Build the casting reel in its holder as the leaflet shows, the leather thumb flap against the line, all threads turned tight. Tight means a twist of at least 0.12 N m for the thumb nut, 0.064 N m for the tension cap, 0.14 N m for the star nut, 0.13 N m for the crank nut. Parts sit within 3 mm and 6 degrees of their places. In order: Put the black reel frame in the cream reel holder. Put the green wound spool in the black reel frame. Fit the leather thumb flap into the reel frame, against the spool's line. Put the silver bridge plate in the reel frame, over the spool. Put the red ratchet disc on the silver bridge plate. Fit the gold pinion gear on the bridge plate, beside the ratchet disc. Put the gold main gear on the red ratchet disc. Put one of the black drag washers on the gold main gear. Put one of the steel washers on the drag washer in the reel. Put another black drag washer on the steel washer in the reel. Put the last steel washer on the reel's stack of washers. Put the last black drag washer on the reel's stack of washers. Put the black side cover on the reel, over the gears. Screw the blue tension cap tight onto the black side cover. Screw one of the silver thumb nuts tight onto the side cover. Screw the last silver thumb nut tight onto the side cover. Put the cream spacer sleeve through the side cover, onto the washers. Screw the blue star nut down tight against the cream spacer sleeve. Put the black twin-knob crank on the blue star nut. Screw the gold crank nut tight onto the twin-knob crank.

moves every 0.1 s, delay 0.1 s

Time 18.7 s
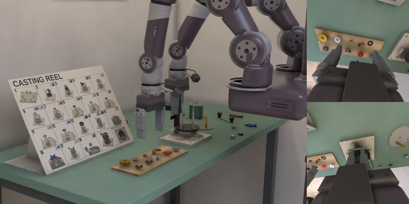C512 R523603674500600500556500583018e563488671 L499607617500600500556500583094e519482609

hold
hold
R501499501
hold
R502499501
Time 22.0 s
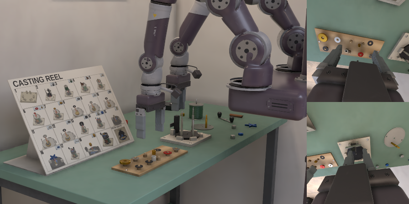C512 R525598680500600500556500583031e565486673 L500607617500600500556500583094e519482609

R518485556
R518489558500500500500
R518491557
R519494557
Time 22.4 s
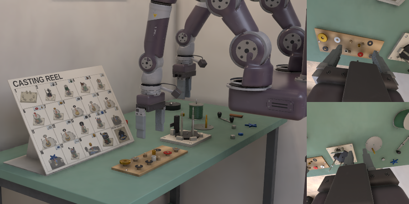C512 R532593703499600500556501583031e572481685 L500607617500600500556500583094e519482609

R519497558
R518501558
R518503559
R518506555
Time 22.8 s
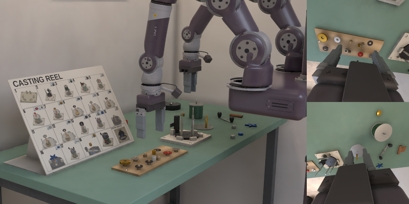C512 R539592727500600499556501583031e577483698 L500606617500600500556500583094e519482609

R517508550
R514511540
R510514530500500500500
R506515518
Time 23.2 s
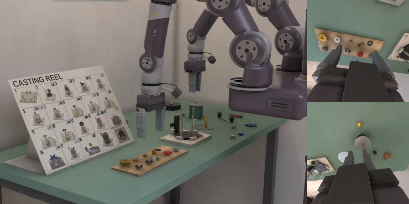C512 R545596746500600499556501583031e580488710 L500606617500600500556500583094e519482609

R503513508
R501508501
hold
R501500499501500500500
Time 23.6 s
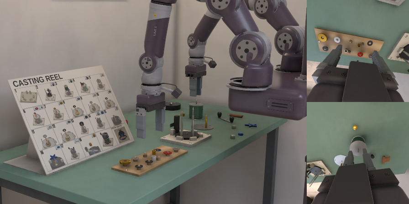C512 R546600749500600499556501583031e580493714 L500606617500600500556500583094e519482609

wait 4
R500499499
hold
hold
hold
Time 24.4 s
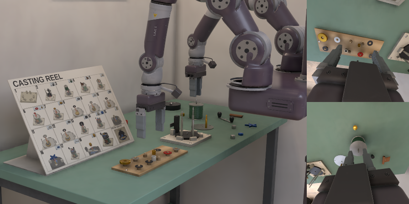C512 R546600749500600500556500583031e580493714 L500606617500600500556500583094e519482609

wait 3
R502503498
R504509497
R504514498
R503516499
R502513499
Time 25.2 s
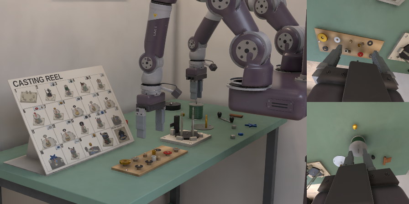C512 R547604749500600500556500583031e579495715 L500606617500600500556500583094e519482609

R501508499
R501503499
hold
hold
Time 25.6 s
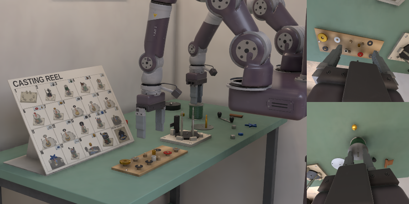C512 R547608749500600500556500583031e578498716 L500606617500600500556500583094e519482609

R501499500500500500470
hold
hold
hold
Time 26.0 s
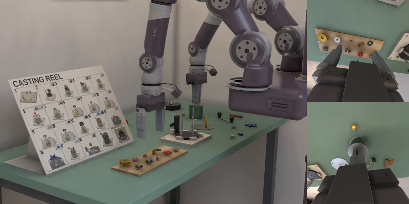C512 R547608749500600500556500583005e578498716 L500606617500600500556500583094e519482609

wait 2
R500493498
R500486494
R498478483
R496472470
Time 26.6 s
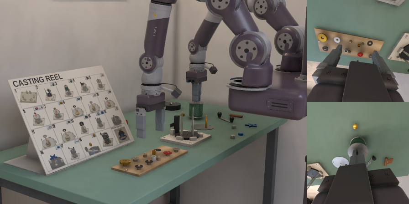C512 R547605747500600500556500583005e579496715 L500607617500600500556500583094e519482609

R493467458
R492467451
R491468446
R492471445
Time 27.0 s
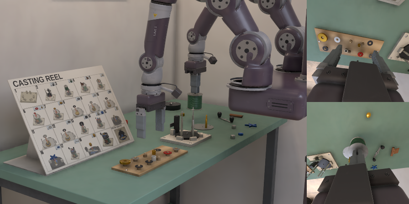C512 R544592730500600501556500583005e580484703 L500607617500600500556500583094e519482609

R491472444
R491474443
R491477442
R492479441
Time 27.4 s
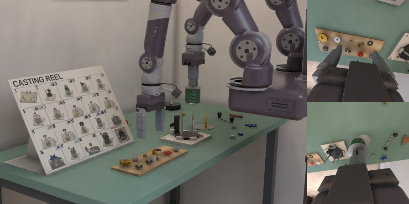C512 R540581706500600500556500583005e582474688 L500607617500600500556500583094e519482609

R491481440
R491483441
R492487445
R493491450
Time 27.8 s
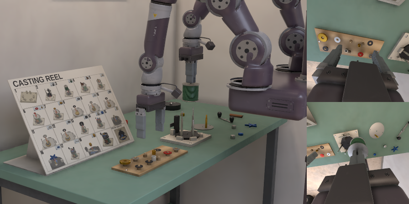C512 R535574682500600500556500583005e584469675 L500607617500600500556500583094e519482609

R494499460500500500500
R495505471
R498509484
R500508494
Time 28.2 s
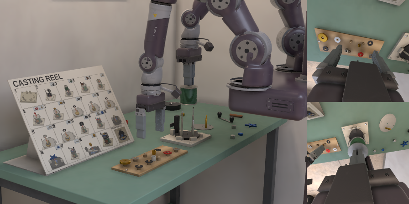C512 R533575667500600501556499583005e583469667 L500607617500600500556500583094e519482609

R501505499
hold
hold
hold
hold
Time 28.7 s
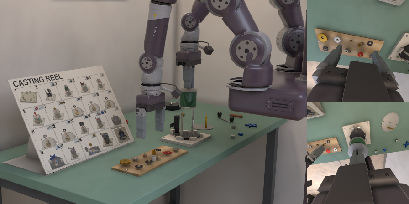C512 R533577666500600500556500583005e582470666 L500607617500600500556500583094e519482609

hold
R502499501
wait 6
R501502501499500500500
R501506501
